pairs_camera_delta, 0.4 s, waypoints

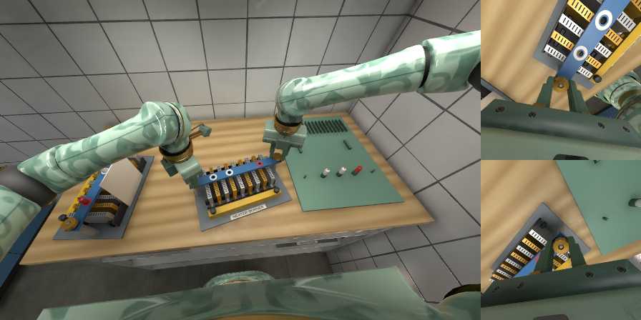R 122 -15 526, 0 61 79, 97 19 -14, 27. L -141 58 469, 0 61 79, 61 63 -48, 27. Base. Camera 516, 0 -61 -79

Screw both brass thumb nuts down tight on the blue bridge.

R: position x=+0 y=+2 z=-1 rotation rx=-0.5 ry=+33.0 rz=+42.9 grip=-27 | L: position x=+1 y=+1 z=+0 rotation rx=+0.6 ry=+32.7 rz=+42.6 grip=-27 | base forward=+0 left=+0 turn_left=+0.0
